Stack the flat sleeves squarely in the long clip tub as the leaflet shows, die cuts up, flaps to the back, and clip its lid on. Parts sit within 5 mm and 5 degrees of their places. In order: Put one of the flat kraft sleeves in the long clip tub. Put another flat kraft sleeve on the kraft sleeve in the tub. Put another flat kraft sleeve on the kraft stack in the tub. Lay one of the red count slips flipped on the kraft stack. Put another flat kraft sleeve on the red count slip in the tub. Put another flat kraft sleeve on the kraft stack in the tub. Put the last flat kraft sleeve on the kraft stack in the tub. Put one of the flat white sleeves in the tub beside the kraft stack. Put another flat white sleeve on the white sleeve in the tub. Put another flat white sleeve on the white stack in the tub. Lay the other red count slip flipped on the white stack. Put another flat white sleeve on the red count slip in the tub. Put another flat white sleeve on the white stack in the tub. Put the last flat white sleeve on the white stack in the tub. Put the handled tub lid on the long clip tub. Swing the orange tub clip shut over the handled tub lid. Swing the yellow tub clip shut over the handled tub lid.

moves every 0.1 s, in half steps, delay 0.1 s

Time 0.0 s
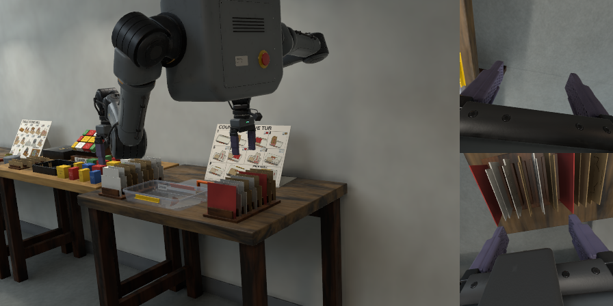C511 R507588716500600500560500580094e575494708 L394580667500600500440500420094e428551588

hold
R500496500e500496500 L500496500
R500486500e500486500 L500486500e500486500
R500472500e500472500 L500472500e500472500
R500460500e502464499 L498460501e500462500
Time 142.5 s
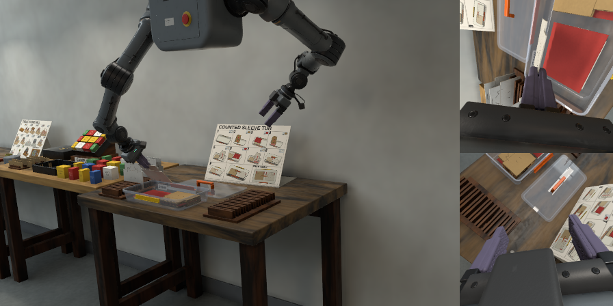C511 R530564765434574513482468593094e584496685 L400610776542575552454567442000e399510690

hold
L500500500
L499502498
L497520499
L498538501
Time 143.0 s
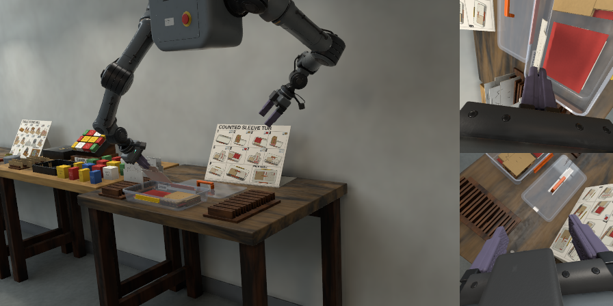C511 R530564765434574513482468593094e584496685 L400610776542574552453567442000e399510690

L499544503
L498544501500498500500
L497534499
L499520498501500502526
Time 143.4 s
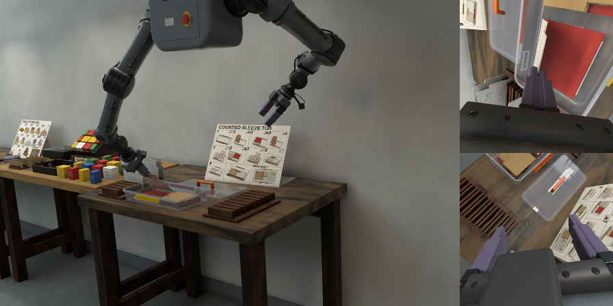C511 R530564765434574513482468593094e584496685 L399620776542574553454567442000e399514696

L500510500
L501504502500500500500
hold
L500500500
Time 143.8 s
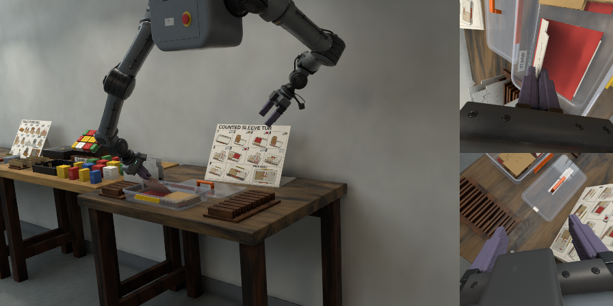C511 R530564765434574513482468593094e584496685 L399622776541574553454567442013e399515697

hold
hold
hold
L488522485
L479542472
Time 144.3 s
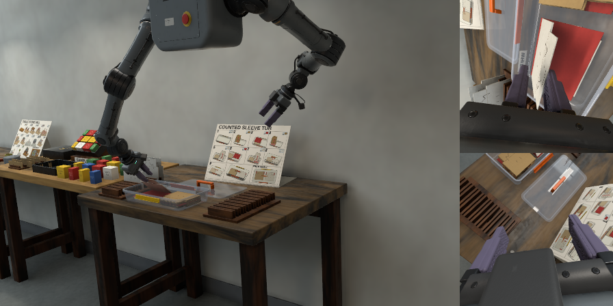C511 R530564765434574513482468593094e584496685 L399622776541574553454567442026e399515697

L479546472493500505500
L482544481487500511500
L490542491478500516500
L496538495470500524500
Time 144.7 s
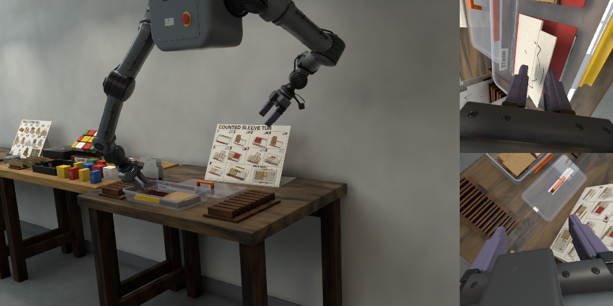C511 R530564765434574513482468593094e584496685 L395631771538578549451562439026e397517702

L499532498467500527500
L499524498470500524500
L496496495482500515500
L489464493492500507496
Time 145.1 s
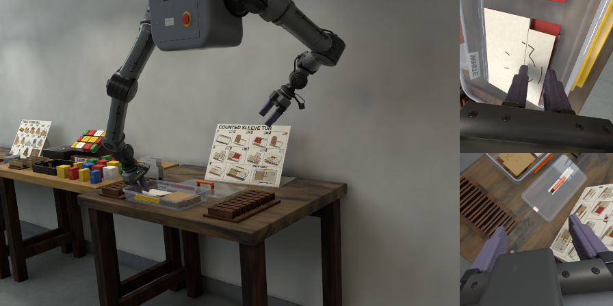C511 R530564765434574513482468593094e584496685 L395639770523593530442538428026e399519703

L487442505491500505500
L486430531486498509500
L476428568485498512500
L466430592485500512500
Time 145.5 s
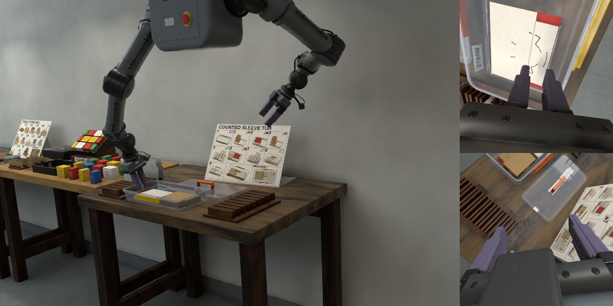C511 R530564765434574513482468593094e584496685 L392627772517596522441528424022e397515699

L459430609483500511500
L458434611483500511500
L459448613483500513500
L460466611483498513500
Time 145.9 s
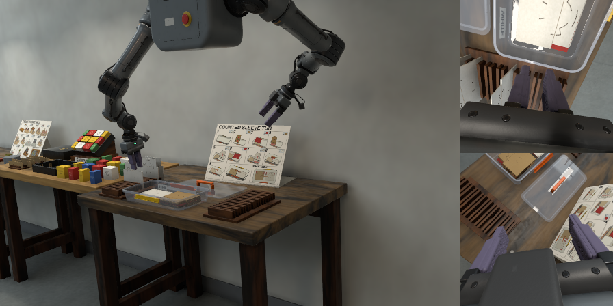C511 R530564765434574513483468593094e584496685 L384612794508599510439513422022e387516717

L461482608483498513500
L462494599484500510500
L471498572488500509500
L481498546494500507500
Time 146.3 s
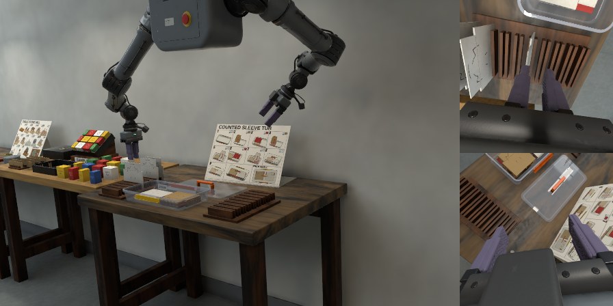C511 R530564765434574513483468593094e584496685 L375607818499600498439498421022e384514748

L492500518497500503500
L498500505
hold
hold
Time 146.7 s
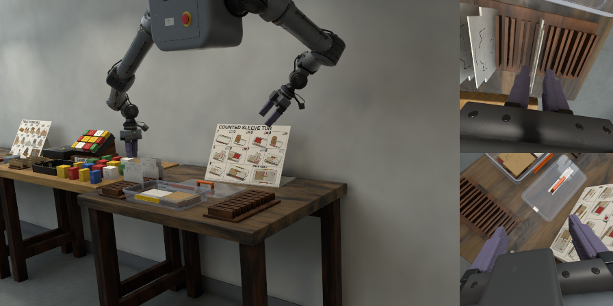C511 R530564765434574513483468593094e584496685 L372607824496600495439494421022e385512758

L500522500
L500544500
L500544500
L498534501
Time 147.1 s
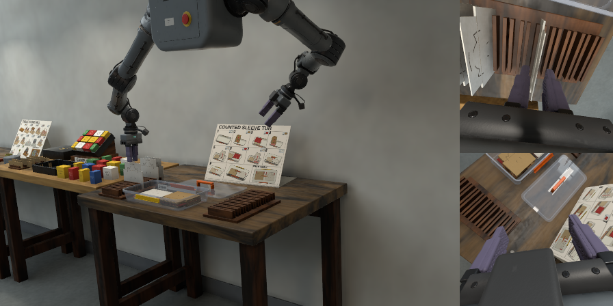C511 R530564765434574513482468593094e584496685 L372613824496600495440494421022e386513759

L497520499
hold
hold
L500500500500500500478
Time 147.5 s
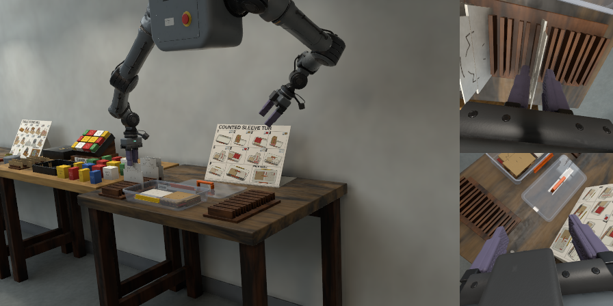C511 R530564765434574513482468593094e584496685 L372617824496600495439494421022e388513761

hold
hold
hold
hold
hold
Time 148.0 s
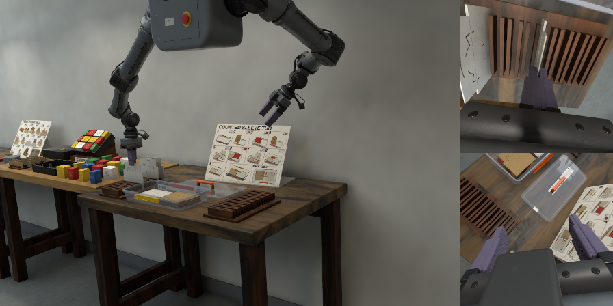C511 R530564765434574513482468593094e584496685 L372617824496600495439494421001e388513761

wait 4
L503498501
hold
hold
L503476503
L506452504
L509430501501504497500
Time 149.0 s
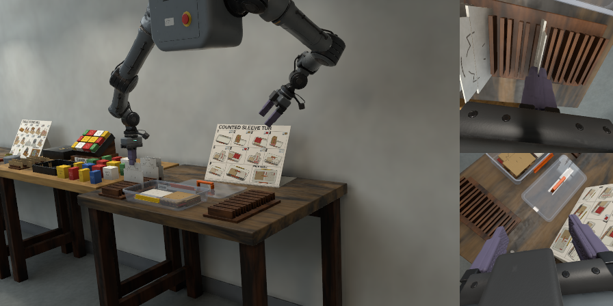C511 R530564765434574513482468593094e584496685 L372615824496600495440493421000e387513760

L516422492503510497500
L524446474506532493500
L533480456509556490500
L537494444513576489500
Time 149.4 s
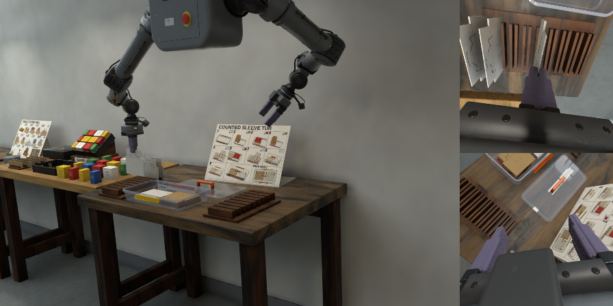C511 R530564765434574513483468593094e584496685 L376601822498600498430497428000e383512751

L536494442518590491500
L536492442523596492500
L536490442526596495500
L536488442527596499500
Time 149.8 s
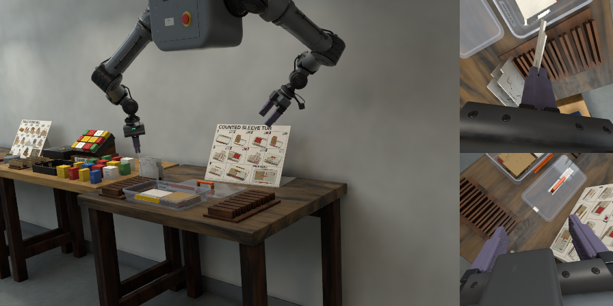C511 R530564765434574512482468593094e584496685 L384599810507599510401508485000e377508732

L536488442530596502500
L537490444534594505500
L536494442537592508500
L537498444538592511500
